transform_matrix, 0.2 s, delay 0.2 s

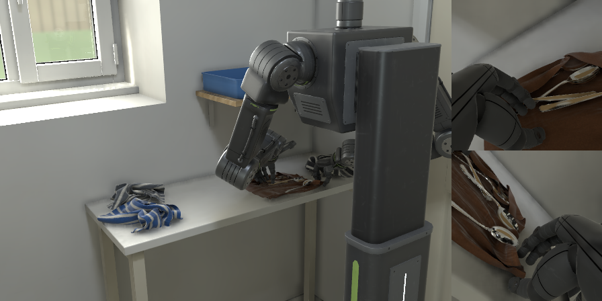R 365 -219 819, 29 -8 -95, 96 -5 29, 23, tips 13 22 104, 20 58 105, 5 58 105, -9 34 53, -18 33 49. L 462 -63 831, 0 -26 -97, -100 0 0, 23, tips 12 -21 104, 18 -57 105, 4 -58 105, -11 -58 102, -24 -59 92. Base. Camera -828 902 1420, 82 -50 -29, -53 -85 -3
right matrix: 0.068 0.956 0.285 0.365 0.996 -0.047 -0.081 -0.219 -0.065 0.290 -0.955 0.819; gripper: 0.023; thumb: 0.013 0.022 0.104; index: 0.020 0.058 0.105; middle: 0.005 0.058 0.105; ring: -0.009 0.034 0.053; little: -0.018 0.033 0.049
left matrix: 0.001 -1.000 -0.002 0.462 -0.965 0.000 -0.261 -0.063 0.261 0.002 -0.965 0.831; gripper: 0.023; thumb: 0.012 -0.021 0.104; index: 0.018 -0.057 0.105; middle: 0.004 -0.058 0.105; ring: -0.011 -0.058 0.102; little: -0.024 -0.059 0.092
base: 0.000 0.000 0.000

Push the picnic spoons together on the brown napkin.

right matrix: 0.068 0.956 0.285 0.365 0.996 -0.047 -0.082 -0.219 -0.065 0.289 -0.955 0.819; thumb: 0.013 0.022 0.105; index: 0.020 0.057 0.105; middle: 0.006 0.056 0.105; ring: -0.009 0.034 0.055; little: -0.017 0.033 0.049
left matrix: 0.000 -1.000 -0.002 0.462 -0.965 0.001 -0.261 -0.063 0.261 0.002 -0.965 0.831; ring: -0.011 -0.059 0.102; little: -0.024 -0.060 0.092
